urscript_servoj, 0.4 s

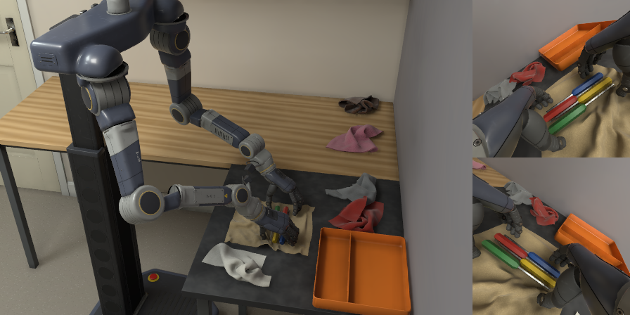R joints 38 36 -100 71 8 -32 60, 503 -31 18, 3 20 -98, 97 22 7, 71, tips 15 4 124, 21 90 125, 4 91 125, -12 90 122, -28 92 108. L joints 68 13 -93 78 7 -36 25, 487 106 18, 6 -19 -98, -100 6 -7, 73, tips 15 -2 124, 21 -90 125, 4 -90 126, -13 -91 122, -28 -92 108. Torso joints 705. Base. Camera 761 -1295 1129, -25 81 -54, 96 29 -1
servoj([0.6557, 0.6248, -1.7486, 1.2377, 0.1329, -0.5656, 1.0547]) # right
rq_move(65) # right
set_thumb([0.015, 0.004, 0.124]) # right
set_index([0.021, 0.090, 0.125]) # right
set_middle([0.004, 0.091, 0.125]) # right
set_ring([-0.012, 0.090, 0.122]) # right
set_little([-0.028, 0.092, 0.108]) # right
servoj([1.1925, 0.2287, -1.6195, 1.3673, 0.1282, -0.6277, 0.4359]) # left
rq_move(61) # left
set_thumb([0.015, -0.002, 0.124]) # left
set_index([0.021, -0.090, 0.125]) # left
set_middle([0.004, -0.090, 0.126]) # left
set_ring([-0.013, -0.091, 0.122]) # left
set_little([-0.028, -0.092, 0.108]) # left
set_torso([0.705])
set_base([0.000, 0.000, 0.0000])

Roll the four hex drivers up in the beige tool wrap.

servoj([0.6831, 0.6520, -1.7560, 1.3176, 0.1687, -0.6270, 1.0339]) # right
rq_move(66) # right
set_ring([-0.012, 0.091, 0.122]) # right
servoj([1.2340, 0.2298, -1.6438, 1.4480, 0.1339, -0.6992, 0.4257]) # left
rq_move(64) # left
set_thumb([0.015, -0.003, 0.124]) # left
set_middle([0.004, -0.091, 0.126]) # left
set_base([0.000, 0.000, -0.0001])
